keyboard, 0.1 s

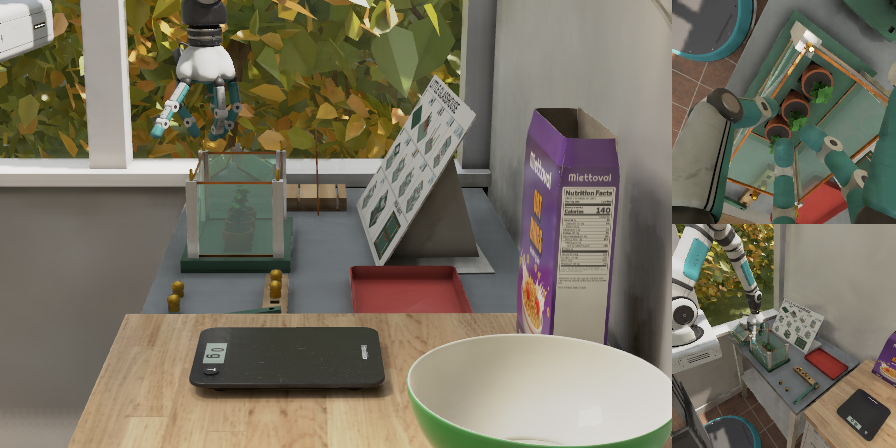R -222 392 1918, 0 100 1, 94 0 -34, 28, tips 0 -22 147, 113 -37 129, 13 18 147, -13 18 147, -113 -37 129. Base. Camera 594, 0 28 96, 100 -1 0

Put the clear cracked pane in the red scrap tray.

> a3 f3 s10 q4
